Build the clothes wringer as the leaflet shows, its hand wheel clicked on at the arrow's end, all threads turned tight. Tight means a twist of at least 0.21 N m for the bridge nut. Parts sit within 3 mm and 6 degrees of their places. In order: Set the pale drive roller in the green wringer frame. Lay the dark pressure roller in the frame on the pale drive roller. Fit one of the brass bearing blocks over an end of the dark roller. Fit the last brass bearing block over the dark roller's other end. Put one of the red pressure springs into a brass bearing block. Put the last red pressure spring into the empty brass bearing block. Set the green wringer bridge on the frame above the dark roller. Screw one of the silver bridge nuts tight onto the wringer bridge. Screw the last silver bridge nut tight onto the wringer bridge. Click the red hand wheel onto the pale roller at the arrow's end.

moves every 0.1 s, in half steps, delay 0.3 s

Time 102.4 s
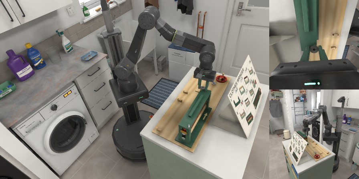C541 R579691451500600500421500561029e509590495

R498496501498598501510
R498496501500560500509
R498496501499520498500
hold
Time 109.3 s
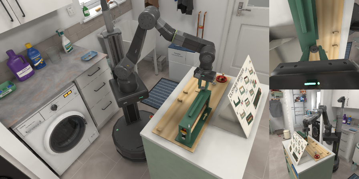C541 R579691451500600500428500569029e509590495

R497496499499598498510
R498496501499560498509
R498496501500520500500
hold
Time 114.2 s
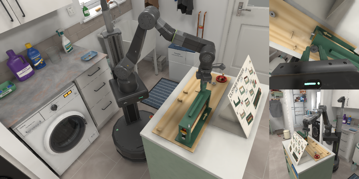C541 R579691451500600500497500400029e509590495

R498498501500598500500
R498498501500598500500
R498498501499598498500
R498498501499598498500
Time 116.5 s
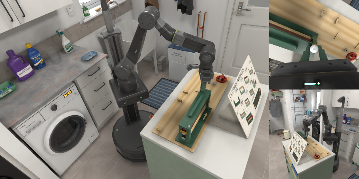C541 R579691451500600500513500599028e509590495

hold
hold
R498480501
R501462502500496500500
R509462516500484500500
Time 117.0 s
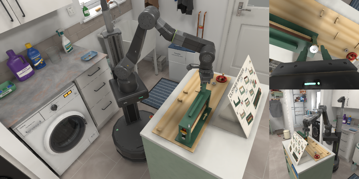C541 R579691451500600500513500599044e509590495

R518472534500472500500
R530482546500466500500
R536494555500464500500
R540504559500466500500
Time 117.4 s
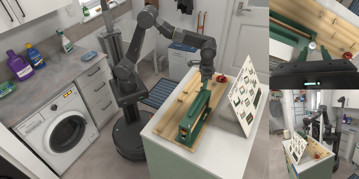C541 R580684453500600500505500600044e508589496

R541508563500466500500
R543510567502464499500
R545514568501464497500
R545516566499466498500
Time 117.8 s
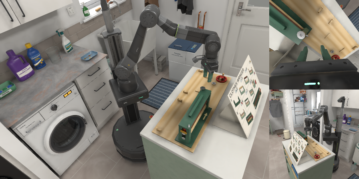C541 R589684465499600500479500598044e511590501

R545518566500466500500
R541522563502464499500
R540528559502464499500
R536532555500466500500
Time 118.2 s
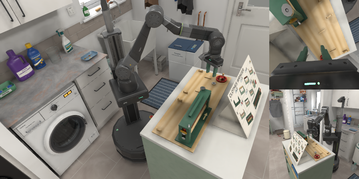C541 R598687478500600499456500590044e517593506

R533536549500466500500
R529540544502464499500
R525546539501464497500
R521552535499466498500
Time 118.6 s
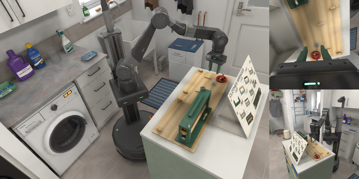C541 R609694493499600500431500572044e525598512

R518556527500466500500
R513560521500466500500
R507560512502470499500
R503548507502476499500
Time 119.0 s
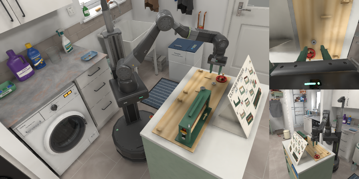C541 R615705501500600500414500551044e532604516

R501534502499484498500
R498516501
R496502502500498500500
hold
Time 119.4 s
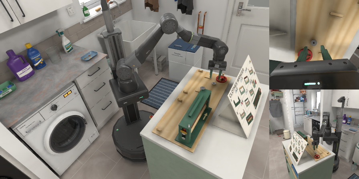C541 R617717503500600500405500532044e538611517

hold
R497500499
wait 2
R498500496
hold
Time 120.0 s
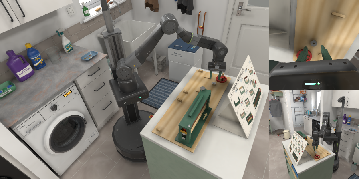C541 R616719504500600500405500530044e538611517

hold
hold
R498512501
R499526503
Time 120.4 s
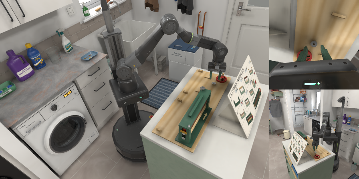C541 R616719503500600500405500530044e538612517

R499542503
R498548501
R500542500
R500528500
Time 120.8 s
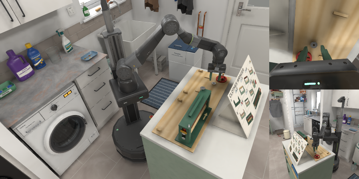C541 R617723503500600500405500530044e540613517

R498512501
hold
hold
R498498501500500500460
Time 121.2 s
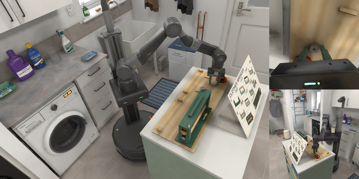C541 R617731503500600500405500530044e543618518

R498500501500500500460
R500500500499500498460
hold
R497498499500500500464
hold
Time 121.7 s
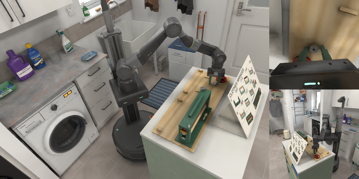C541 R617732504500600500405500530044e543618518

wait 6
R498498501
R498496501
hold
hold
R498498501
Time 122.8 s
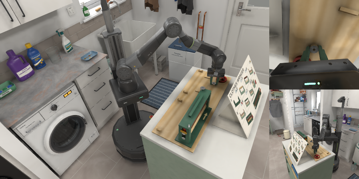C541 R617732503500600500405500530029e543618518

hold
R498494501
R498476501500496500500
R497454499500490500500
R496426495500480500500
R491408489500470500500
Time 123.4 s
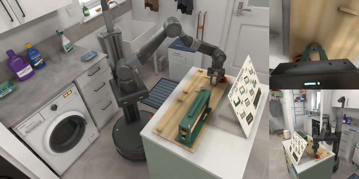C541 R617731504500600500405500530029e543617518

R486406482500464500500
R483412475500462500500
R479418465501462502500
R472426459501462502500
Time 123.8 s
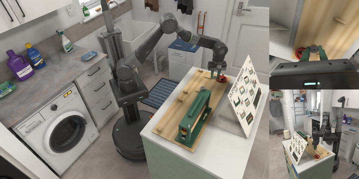C541 R616714502500600500401500512029e537610517

R467436451500462500500
R463444442500462500500
R458452435500462500500
R455460428500462500500
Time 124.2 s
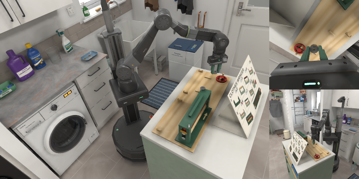C541 R611697494500600500402500482029e529602513

R449468419498462501500
R444476413498464501500
R443482409500464500500
R442486407500464500500
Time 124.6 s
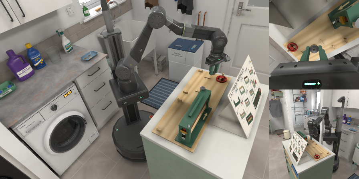C541 R602687479500600500411501454029e520595507

R440488408498464501500
R440486408498464501500
R440486408498464501500
R442488407500464500500
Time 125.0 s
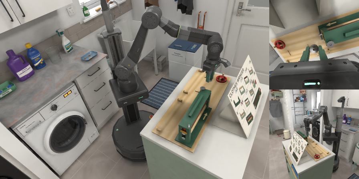C541 R589684458500600500427501432029e513591499

R442488407500464500500
R440488408498464501500
R441486410498464501500
R441486410498464501500
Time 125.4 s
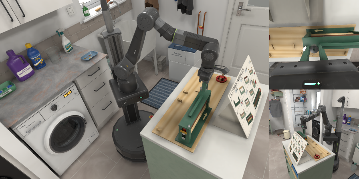C541 R577681438501600501449501414029e508590491

R440488408500462500500
R440488408500462500500
R440490408498464501500
R441492410498464501500
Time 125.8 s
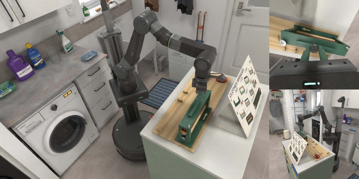C541 R564679417500600500475500403029e504590482

R444496413500464500500
R450498421500464500500
R462506444498472501500
R476508469498482501500
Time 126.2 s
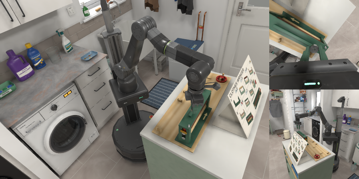C541 R551677396500600501503500400029e501593471

R491504489
hold
hold
hold
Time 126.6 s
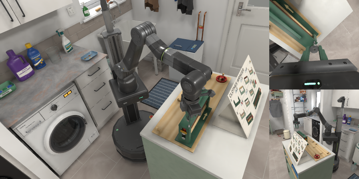C541 R545679385500600500521500402029e500597464

hold
R497498503
hold
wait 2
R499512503499500498500
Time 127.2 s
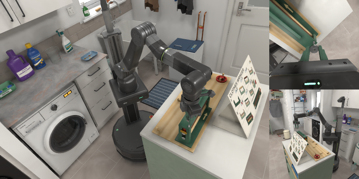C541 R545679385500600500521500402029e500597463

R499526503
R499534503
R499536503
R498530501
R498520501
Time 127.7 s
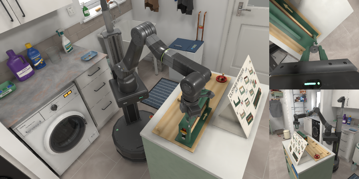C541 R545682386500600500521500402029e500598463

R496516502
R497514503
R498508501
hold
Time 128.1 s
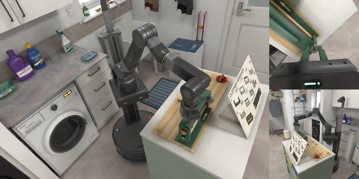C541 R545689386500600500521500402029e501599462

hold
R499502503500544500500
R499502503500588500500
R499502503502604499500
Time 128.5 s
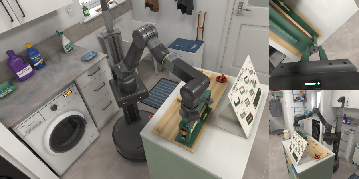C541 R545691386500600500521500402029e502599461

R498502501502606499500
R498502501500606500500
R498502501500606500500
R498502501501608497500
